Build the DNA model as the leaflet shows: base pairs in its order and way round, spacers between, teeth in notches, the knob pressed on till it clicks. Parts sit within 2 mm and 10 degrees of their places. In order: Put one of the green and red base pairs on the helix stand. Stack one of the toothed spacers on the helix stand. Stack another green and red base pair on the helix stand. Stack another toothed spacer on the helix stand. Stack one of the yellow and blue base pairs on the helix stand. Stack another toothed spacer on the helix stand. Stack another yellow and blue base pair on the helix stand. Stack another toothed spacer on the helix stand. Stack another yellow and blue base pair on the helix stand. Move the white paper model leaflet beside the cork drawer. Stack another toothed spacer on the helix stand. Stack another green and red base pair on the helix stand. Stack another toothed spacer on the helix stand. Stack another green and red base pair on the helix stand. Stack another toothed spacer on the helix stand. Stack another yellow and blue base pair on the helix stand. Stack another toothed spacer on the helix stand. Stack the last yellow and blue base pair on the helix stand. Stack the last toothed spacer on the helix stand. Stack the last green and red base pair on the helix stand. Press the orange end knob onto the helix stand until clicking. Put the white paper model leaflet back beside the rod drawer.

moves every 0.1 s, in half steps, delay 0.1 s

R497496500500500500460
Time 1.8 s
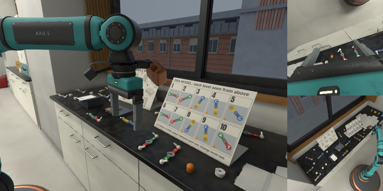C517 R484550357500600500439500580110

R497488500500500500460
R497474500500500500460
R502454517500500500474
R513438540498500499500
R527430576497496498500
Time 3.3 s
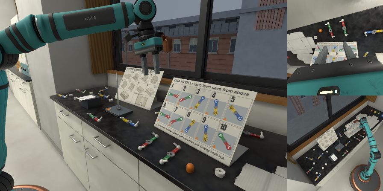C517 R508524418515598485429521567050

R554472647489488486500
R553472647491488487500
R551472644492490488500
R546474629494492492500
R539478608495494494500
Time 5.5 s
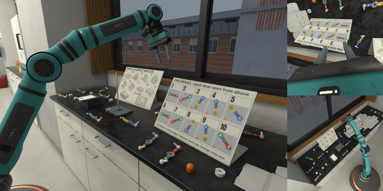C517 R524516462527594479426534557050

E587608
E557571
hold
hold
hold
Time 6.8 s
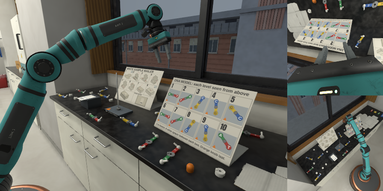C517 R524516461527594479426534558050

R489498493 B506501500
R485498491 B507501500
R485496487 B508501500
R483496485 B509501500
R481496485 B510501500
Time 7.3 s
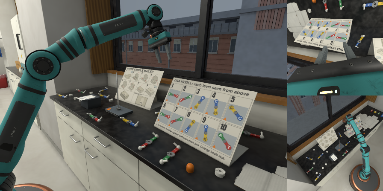C517 R525516462527594479426534557050

R478496482 B511501500
R477498480 B512502500
R476496478 B513502500
R476496478 B514502500
R474498477 B515502500
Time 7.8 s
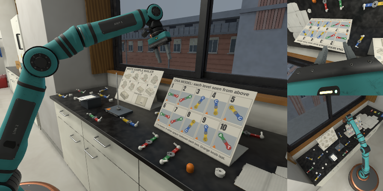C517 R525516462527594479426534557050

R472496474 B516502500
R469498473 B517502500
R469496473 B517502500
R469498473 B518502500
R469496473 B518502500
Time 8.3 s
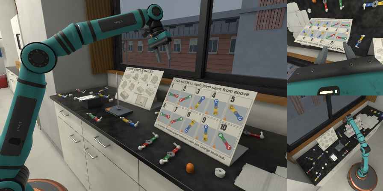C517 R525516462527594479426534557050

R468496472 B519502500
R468498472 B518502500
R467496470 B519502501
R468496472 B518503501
R468496472 B519503500
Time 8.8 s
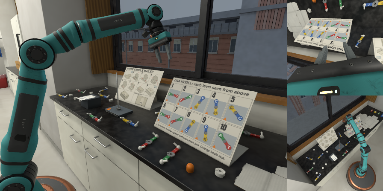C517 R525516462527594479426534557050

R468498472 B518502500
R468498472 B518502500
R468496472 B518502500
R469496473 B518502500
R470496475 B517502500
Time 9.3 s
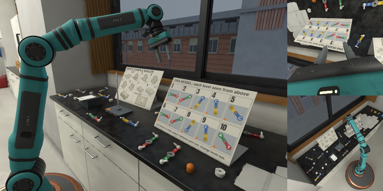C517 R525516463527594479426534557050

R473498475 B516502500
R473496475 B515502500
R474496477 B514502500
R476498478 B513502500
R477498480 B513502500
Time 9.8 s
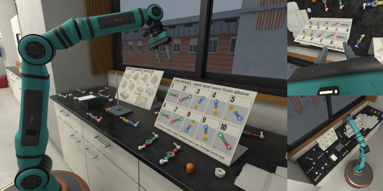C517 R525516463527594479426534557050

R478498482 B512501500
R479496483 B511501500
R481496485 B509501500
R483498488 B508501500
R487498490 B507501500
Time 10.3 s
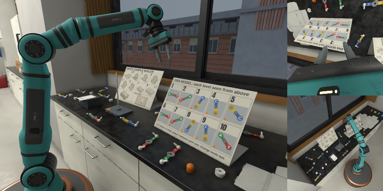C517 R525516463527594479426534557050

R490496490 B506501500
R491496492 B505501500
R491496495 B504500500
R492498496
R496498498
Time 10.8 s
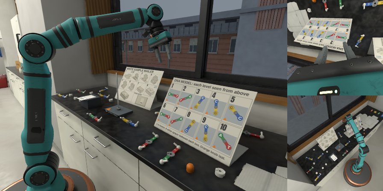C517 R525516463527594479426534557050

hold
hold
hold
R497488500500500500488
R496480498
R491490489
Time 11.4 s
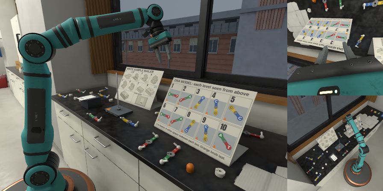C517 R525516462527594479426534557038

R487514477
R479552460501500502500
R475584448501502504500
R469612438503502510500
R468628433504504518500
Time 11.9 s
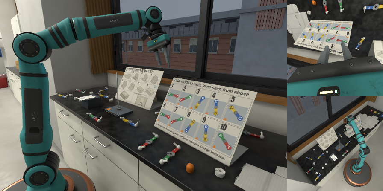C517 R522524455525594479425533558038

R469634430505504522500
R469636432505504525500
R469636434505504523500
R468636433504502524500
R467636432505502524500
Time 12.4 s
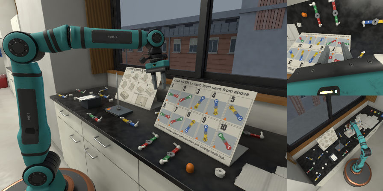C517 R516551442511598482423520561038

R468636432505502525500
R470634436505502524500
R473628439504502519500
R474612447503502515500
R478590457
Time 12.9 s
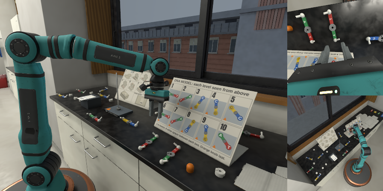C517 R510582428493599486422503562038

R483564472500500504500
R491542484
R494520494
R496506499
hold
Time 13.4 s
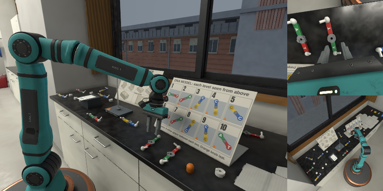C517 R507596421489598487422500562038

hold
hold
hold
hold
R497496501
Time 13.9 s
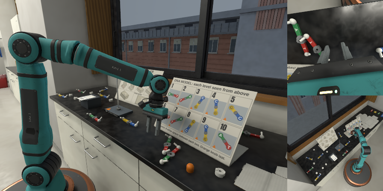C517 R507596421489598486422500562038

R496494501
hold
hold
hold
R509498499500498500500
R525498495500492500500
